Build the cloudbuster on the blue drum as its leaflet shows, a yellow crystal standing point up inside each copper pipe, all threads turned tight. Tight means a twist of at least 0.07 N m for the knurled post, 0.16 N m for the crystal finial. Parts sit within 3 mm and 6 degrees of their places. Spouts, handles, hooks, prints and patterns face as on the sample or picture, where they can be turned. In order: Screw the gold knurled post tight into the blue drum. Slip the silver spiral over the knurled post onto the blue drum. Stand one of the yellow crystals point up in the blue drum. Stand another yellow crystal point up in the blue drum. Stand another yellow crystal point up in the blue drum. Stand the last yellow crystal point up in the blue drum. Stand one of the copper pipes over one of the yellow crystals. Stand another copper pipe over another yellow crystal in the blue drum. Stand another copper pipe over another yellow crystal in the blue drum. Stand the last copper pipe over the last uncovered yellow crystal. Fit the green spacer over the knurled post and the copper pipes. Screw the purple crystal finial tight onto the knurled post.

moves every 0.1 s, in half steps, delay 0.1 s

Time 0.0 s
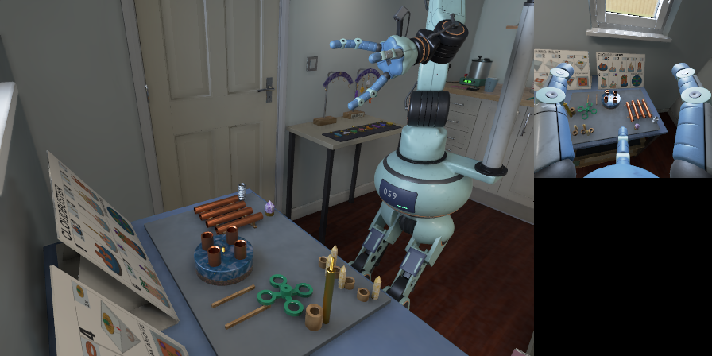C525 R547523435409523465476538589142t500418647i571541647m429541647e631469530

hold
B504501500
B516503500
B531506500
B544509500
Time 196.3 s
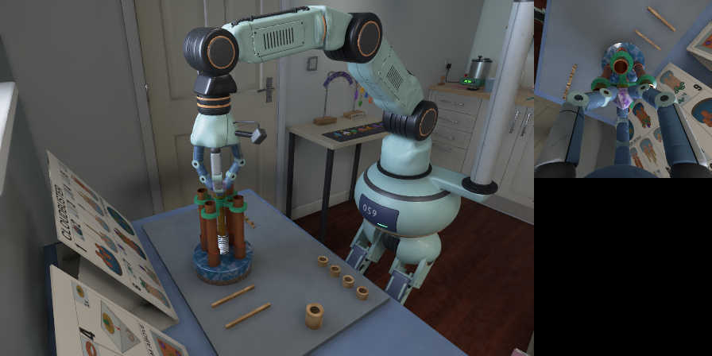C525 R477574396501600500413501451017t500484646i515507647m486507646e547506447

R498498499499606502500
R498498499500608500500
R498500499500606500500
R498498499500608500500
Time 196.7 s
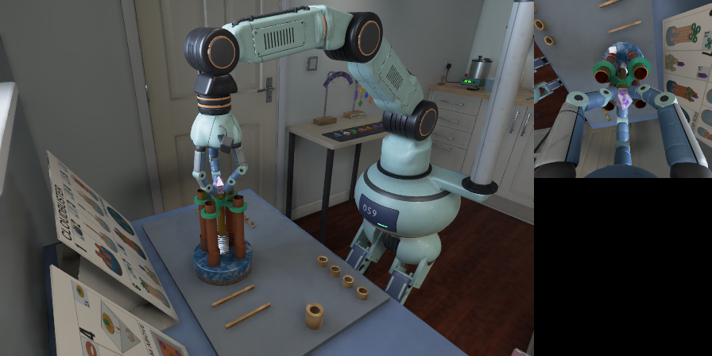C525 R477574396501600500404501529017t500484646i514508647m485507646e547506447

R498498499500608500500
R497498501500606500500
R497498501500606500500
R498498499500608500500
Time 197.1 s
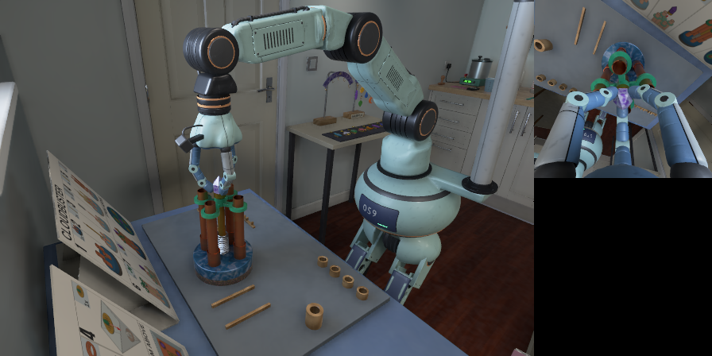C525 R477574396501600500454500589017t500484646i514508647m485507646e547506447

R498498499499608502500
R498498499499606502500
R499498502500606500500
R497498501500600500500t500511494i484491491m516492491
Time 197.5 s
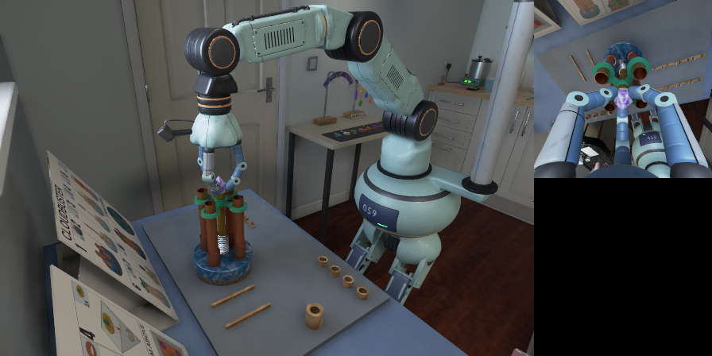C525 R477574396501600500532500595017t500484646i514508647m485508646e547506447

R498498499500564500500t500504499i494497498m506497498
R500498500500522500500t500499500i501500500m499500500
Rt500496500i503501500m497501500
Rt500495499i504502499m496502499
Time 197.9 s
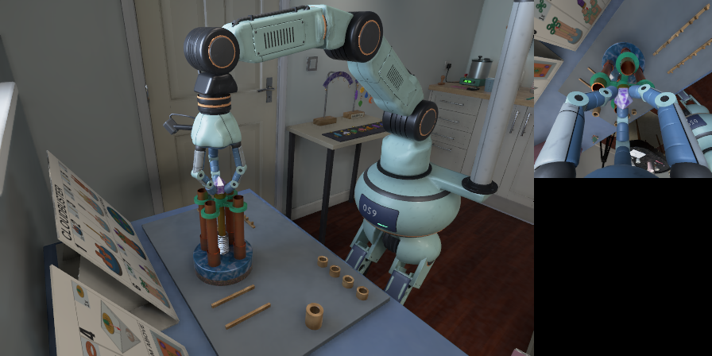C525 R477574396501600500566500575020t500483646i516509647m484509647e547506447

Rt500491500i508505499m493504499
Rt500494501i506504500m494504500
Rm496503500
R500502500500492500500i501501500
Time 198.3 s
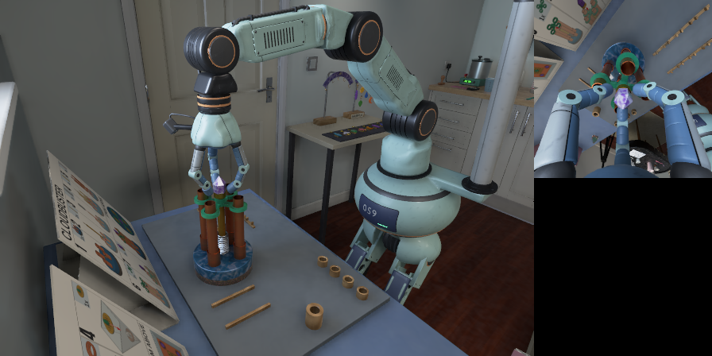C525 R477574396501600500565500576035t500475646i522513647m478512646e547506447

R500502500500456500500m500501500
R500500500500416500500
R500500500500396500500
R500500500500394500500
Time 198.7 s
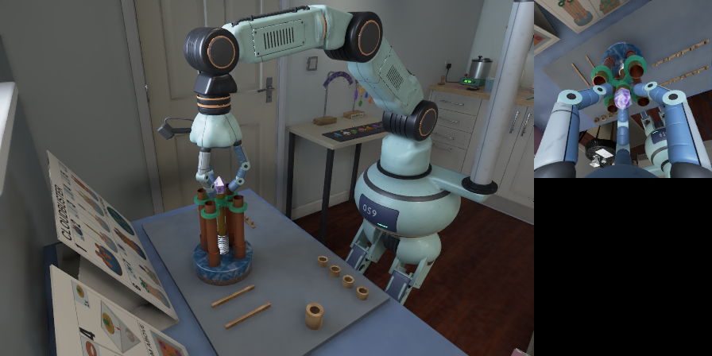C525 R477574396501600500528500596036t500474647i522513646m477513646e547506447

R500500500500394500500
R500500500500394500500
R500500500499392502500
R500498500499392502500
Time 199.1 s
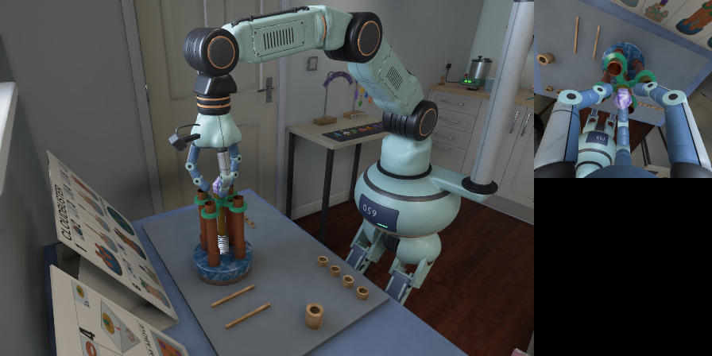C525 R477574396501600500450500587036t500474647i522513646m477513646e547506447

R500498500500394500500
R500500500500394500500
R500502500500394500500
R500500500500392500500
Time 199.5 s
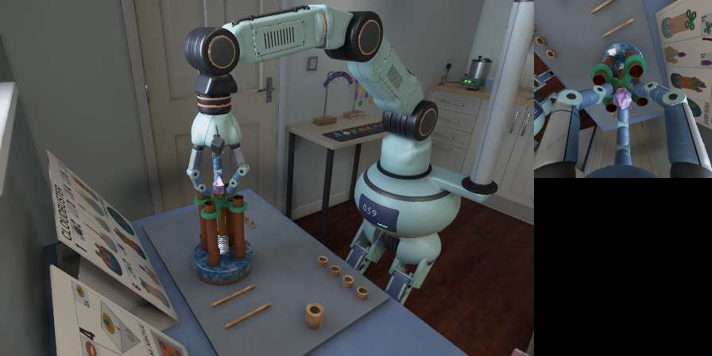C525 R477574396500600500403501524036t500474647i522513646m477513646e547505447

R500500500500394500500
R500500500500394500500
R500500500500392500500
R500500500500392500500
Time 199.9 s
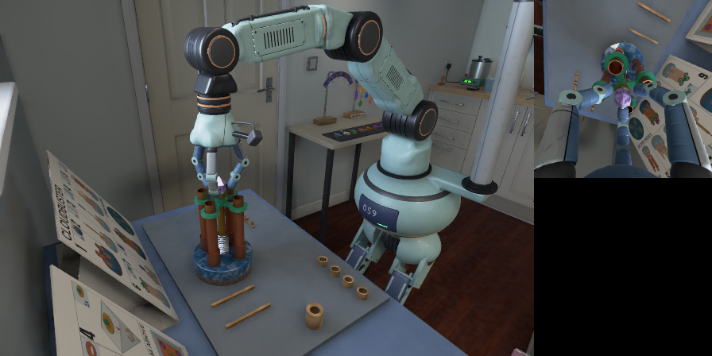C525 R477574396501600500415500447036t500474647i522513646m477513646e547506447

R500500500500392500500
R499500502500394500500
R500500500499394502500
R500500500499392502500
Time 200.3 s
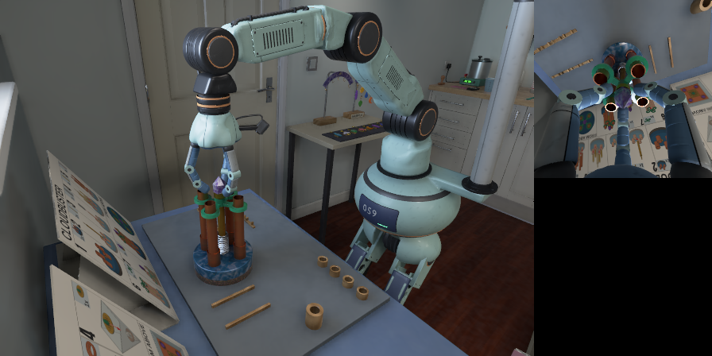C525 R477574396501600500479500402036t500474647i522513646m477513646e547506447

R500500500502394501500
R500500500502392501500
R500500500500392500500
R500500500500394500500t500506500i496497500m504498500
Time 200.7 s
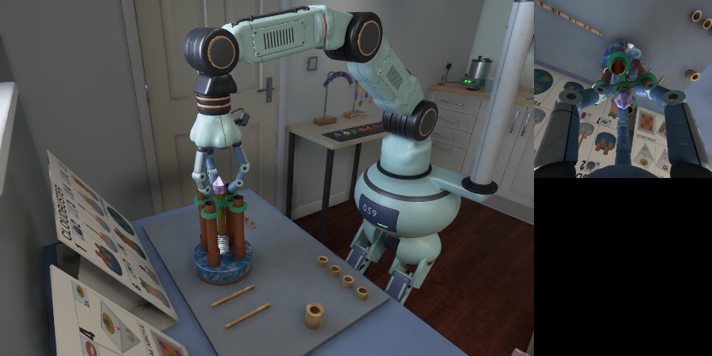C525 R477574396501600500557500418036t500474647i522513646m477513646e547506447

R500500500500394500500
R500500500500400500500t500506500m504498500
R500500500499438502500t500506500i496498500m504498500
R500500500499478502500t500506500i496498500m504498500
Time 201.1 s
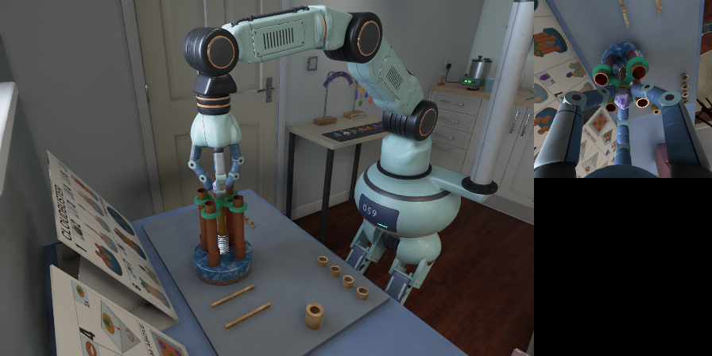C525 R477574396501600500597499477026t500481647i519511646m481511646e547506447

Rt500506500i496498500m504497500
Rt500501499i496497500m504497500
Rt500502499i499499500m500499500
Rt500508496i492495496m507495496
Rt500515493i485491491m515492491
Rt500519491i479488487m520489488
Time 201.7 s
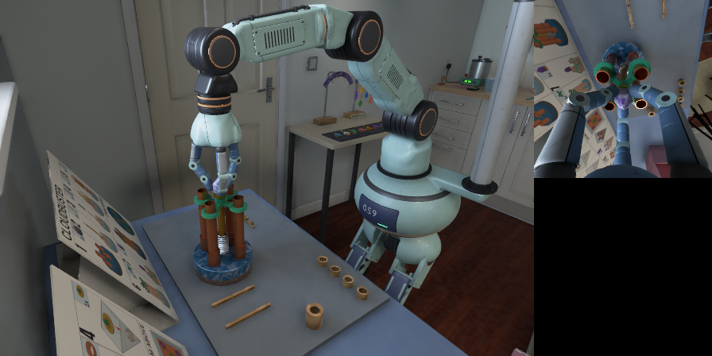C525 R477574396500600500598500481020t500484647i516509647m484509647e547505447

R500500500500508500500
R500498500501546498500t500517491
R501498498501584498500
R501498498500602500500
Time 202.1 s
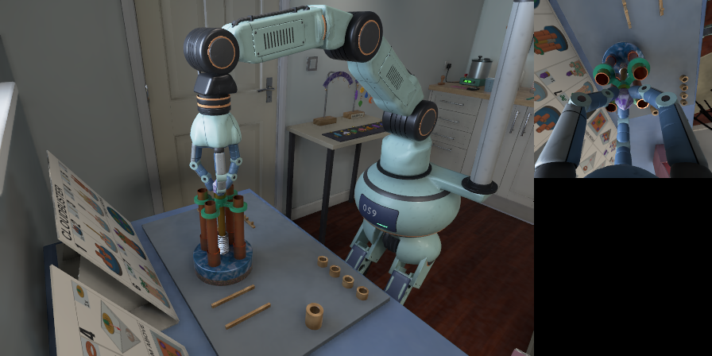C525 R477574396501600500594499467017t500486647i515509646m485509646e547506447

R502498501499606502500
R500498500498606499500
R501498498498606499500
R501498498500608500500
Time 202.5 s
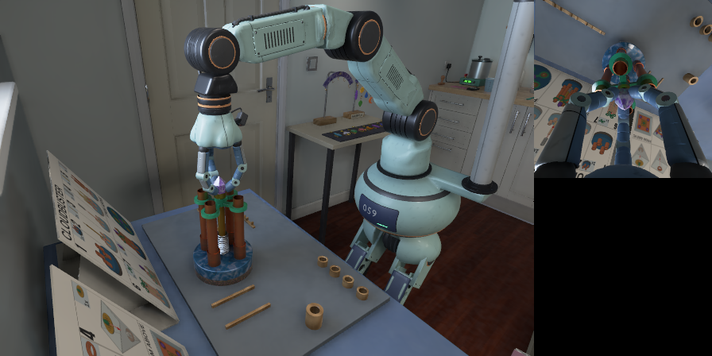C525 R477574396501600500544499410017t500486647i515509646m486509646e547506447

R501498498500608500500
R499498497500606500500m517488489
R499498497500608500500
R499500497500608500500
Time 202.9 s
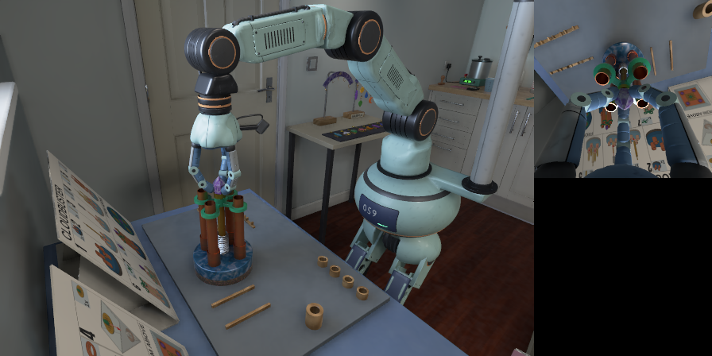C525 R477574396501600500466500406017t500486647i515508646m486509646e547505447

R498500499498606499500
R498498499498608499500
R498498499500608500500
R498500499500606500500
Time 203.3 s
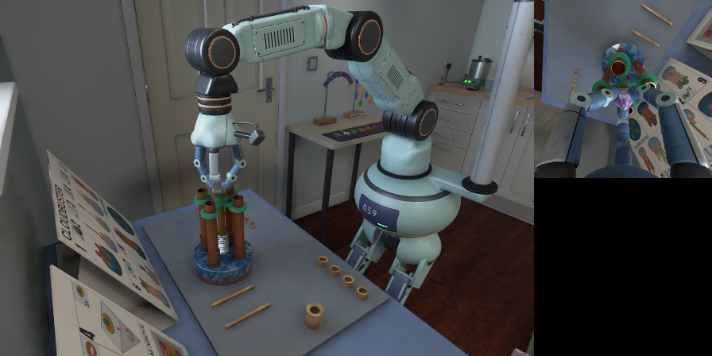C525 R477574396501600500408501460017t500485647i515508646m485509646e547505447

R498498499500606500500
R498498499500608500500
R497498501500608500500
R497498501500608500500
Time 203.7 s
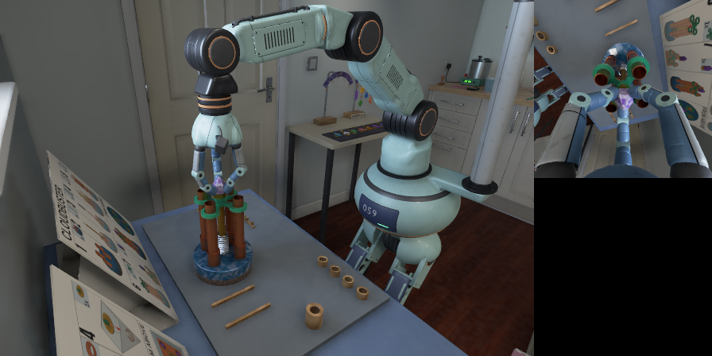C525 R477574396501600500408501538017t500485647i515509646m485509646e547505447

R497498501502606501500
R497498501502606501500
R497498501500608500500
R499498502500608500500
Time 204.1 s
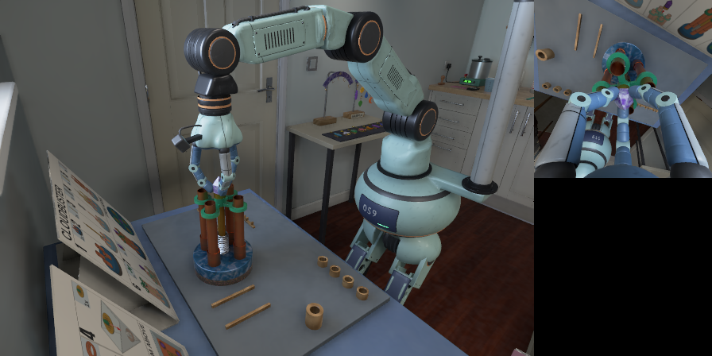C525 R477574396501600500464500593017t500485647i515509646m485509646e547506447

R499498502500606500500
R499498502500606500500
R499498502500600500500
R499498502500564500500
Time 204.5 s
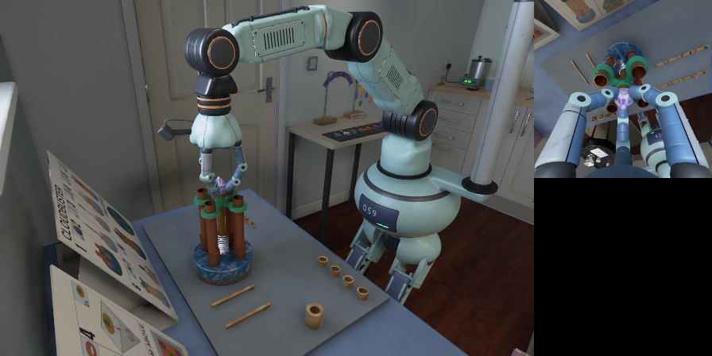C525 R477574396501600500542500591017t500485647i515509646m485509646e547506447

R500498500500522500500
hold
hold
hold
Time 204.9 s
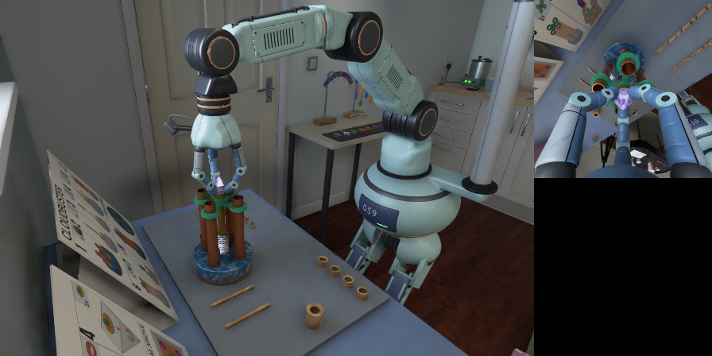C525 R477574396501600499566500575017t500485647i515509646m485509646e547506447

hold
hold
R502496501
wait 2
Rt500513494i485491491m513491492
Rt500504498i495497497m505497498
Rt500499500i501501500m499501500
Rt500497500i503502500m497502500
Rt500495500i504502500m496502500
Rt500489499i508504500m492505500
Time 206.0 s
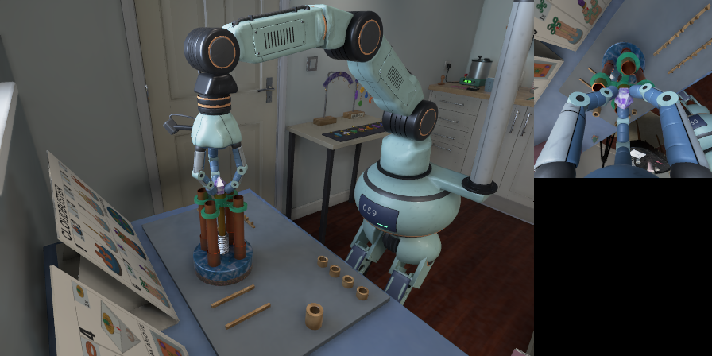C525 R477574396501600499566500575021t500483647i517510647m483510646e547505447

Rt500491499i505503500m495503500
Rt500495500
R500502500500492500500
R500500500500456500500
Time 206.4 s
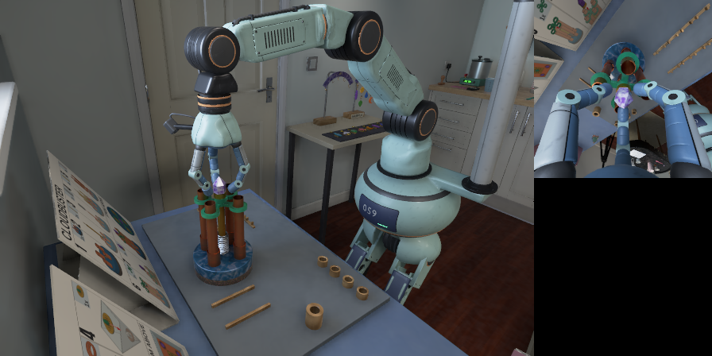C525 R477574396501600499566500575037t500474646i523513647m478513646e547505447

R500500500500416500500
R500500500500398500500
R500500500500392500500
R500500500500392500500
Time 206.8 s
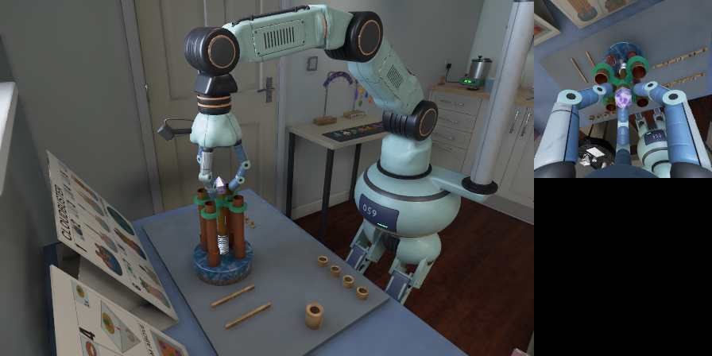C525 R477574396501600500519500598036t500474647i523513647m478513646e547506447

R500500500500394500500
R500500500499394502500
R500500500499392502500
R499500502500392500500
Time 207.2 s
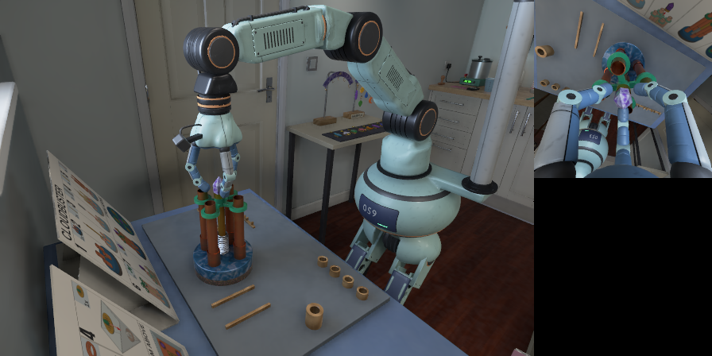C525 R477574396501600500443501582036t500474647i523513647m478513646e547506447

R500500500500394500500
R500500500500392500500
R500500500500394500500
R500500500500392500500
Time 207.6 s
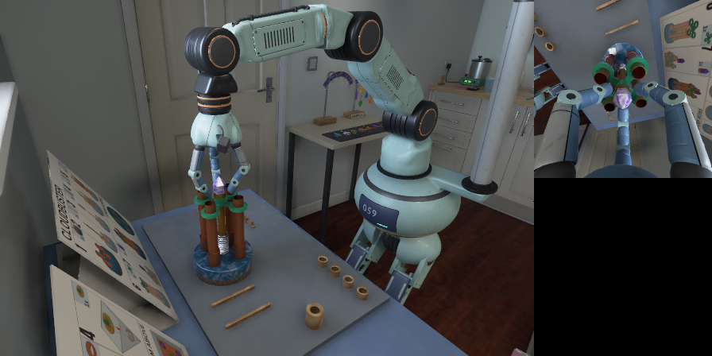C525 R477574396501600500401501515036t500474647i523513647m478513646e547505447

R500500500500394500500
R500500500500394500500
R500500500500394500500
R500500500499394502500
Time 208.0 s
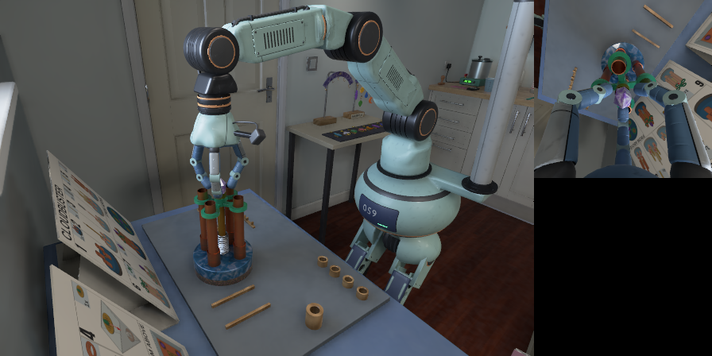C525 R477574396501600500421501439036t500474647i523513647m478513646e547506447

R500500500499392502500
R502500501500392500500
R500500500500394500500
R500500500500394500500
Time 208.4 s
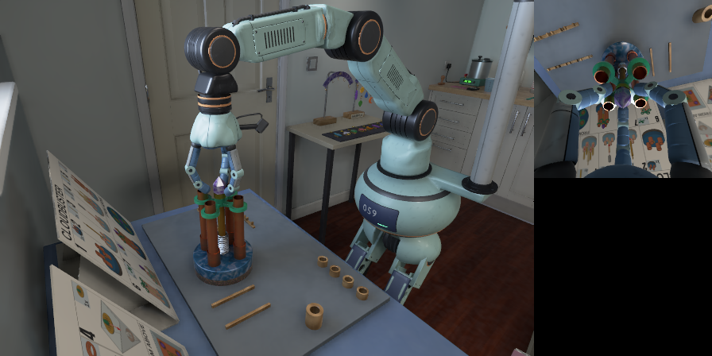C525 R477574396501600499489500401036t500474647i523513647m478513646e547505447

R500500500502392501500
R500500500501394503500
R500500500500392500500t500506500i496498500m503498501
R500500500500394500500
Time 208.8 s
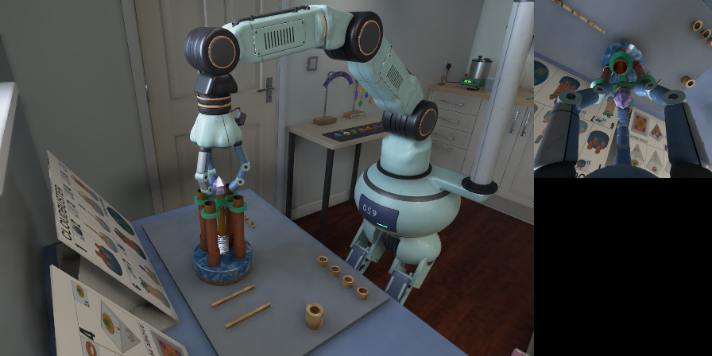C525 R477574396500600500564500424036t500474647i523513647m478513646e547505447

R500500500500402500500t500506500i496497500m503498500
R500498500500438500500t500506500i496497500m505497500
R500500500500476500500t500506500i496497500m505497500
Rt500506500i496498500
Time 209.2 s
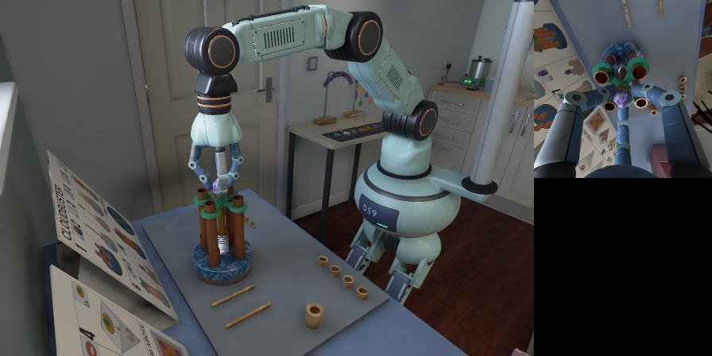C525 R477574396501600500598499479026t500481647i519511647m481511647e547506447

Rt500500499i495498500m505497500
Rt500503499i499499499m502499499
Rt500509496i492495495m509494495
Rt500516493i485491491m516491491
Rt500519490i479489487m520488487
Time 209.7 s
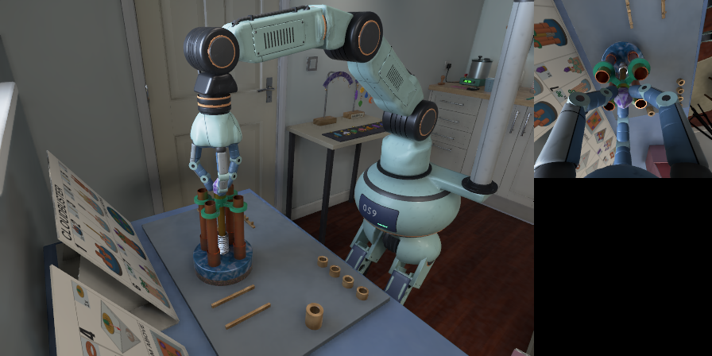C525 R477574396501600500598499481019t500484647i516509646m485509647e547506447

R502500501500508500500
R502498501500546500500t500517491i481489488
R503498499500584500500
R503498499500604500500
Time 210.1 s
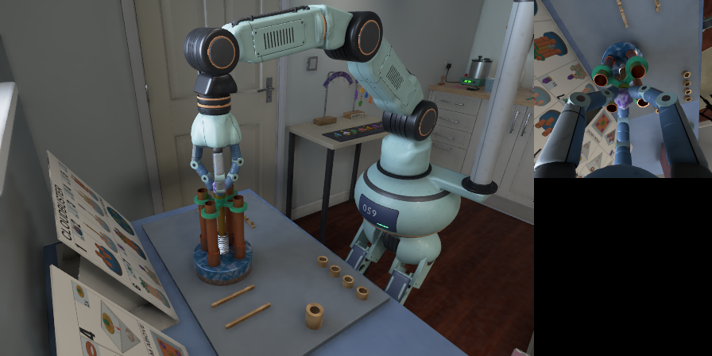C525 R477574396501600500591499459017t500485647i515509646m486509646e547505447

R503498499500608500500
R501498498500606500500
R501498498498606499500
R501498498498608499500
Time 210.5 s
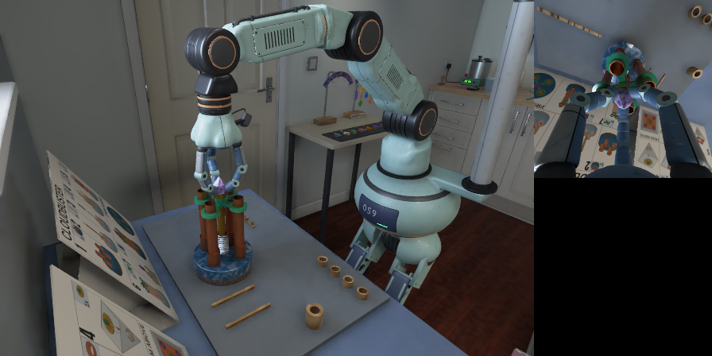C525 R477574396500600500534500406017t500485647i515508646m486509646e547505447

R501498498500608500500
R501498498500606500500
R501498498498606499500
R499498497498608499500
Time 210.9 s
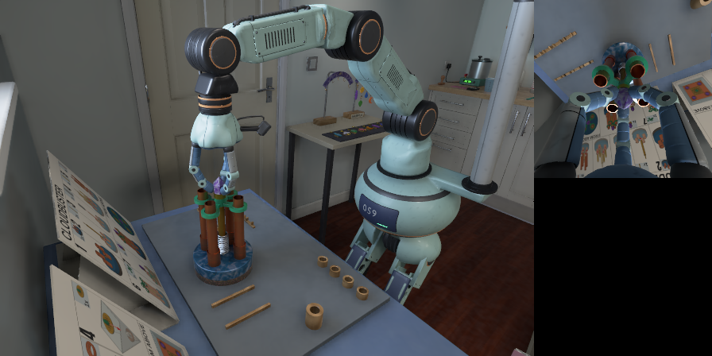C525 R477574396500600500456500410017t500485647i515508646m486509646e547505447

R499498497500606500500
R499498497500606500500
R498498499500608500500
R498498499500608500500
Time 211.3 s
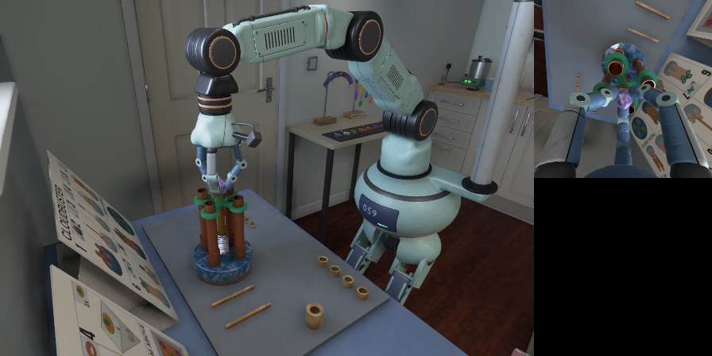C525 R477574396501600500405501470017t500485647i515508646m486509646e547505447

R498498499500608500500
R498498499500606500500
R498498499500608500500
R498498499500608500500
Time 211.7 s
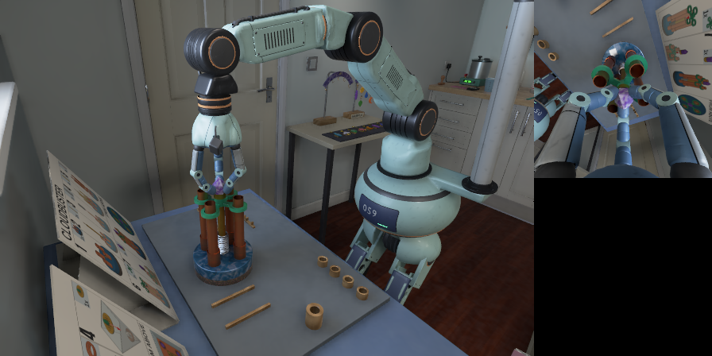C525 R477574396501600500412501547017t500485647i515508646m486509646e547506447

R499498502499608502500
R499498502499608502500
R499498502500608500500
R499498502500608500500
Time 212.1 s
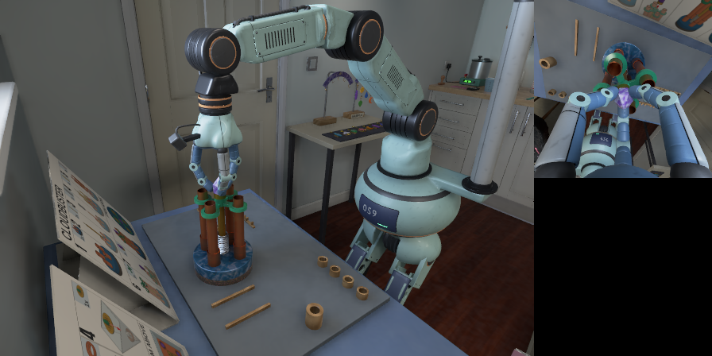C525 R477574396501600500474501597017t500485647i515508646m486509646e547505447

R499498502500606500500
R499498502500606500500
R499498502501598498500
R502498501500562500500i481489489m518487488
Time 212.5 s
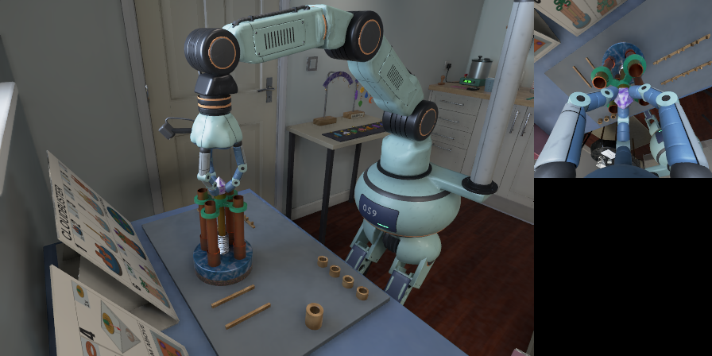C525 R477574396501600500550500586017t500485647i515508646m486509646e547505447

R502498501500524500500
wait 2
Rt500513494i485492492m513489492
Rt500504498i495497498m505496498
Rt500499500i501500500m499501500
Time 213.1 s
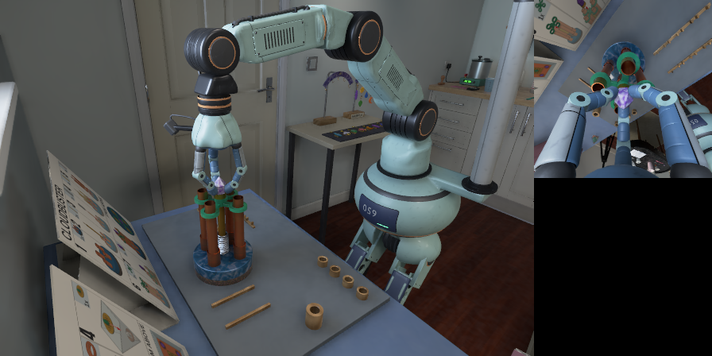C525 R477574396501600500566500575018t500484647i516508646m486509646e547505447

Rt500497500i503502500m497502500
Rt500496500i504503500m496503500
Rt500490499i507506500m492504500
Ri505504500m494502500
Rt500495499i502503500
